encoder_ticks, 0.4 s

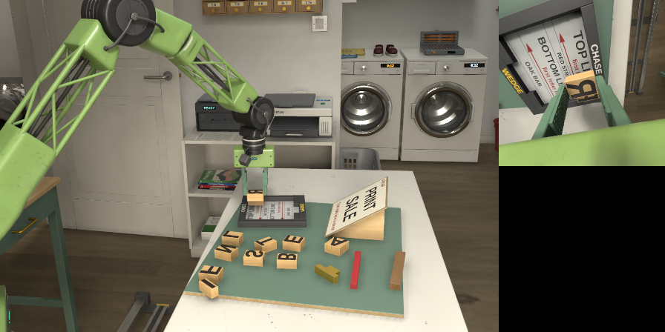R joints -18 39 94 0 48 135, 861 255 59, 0 0 -100, -89 46 0, 45. Torso joints 551. Base. Camera 284 -1084 651, 37 87 -33, 92 -40 -3
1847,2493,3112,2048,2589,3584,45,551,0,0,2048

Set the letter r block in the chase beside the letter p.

1847,2500,3122,2046,2564,3586,40,551,0,0,2048
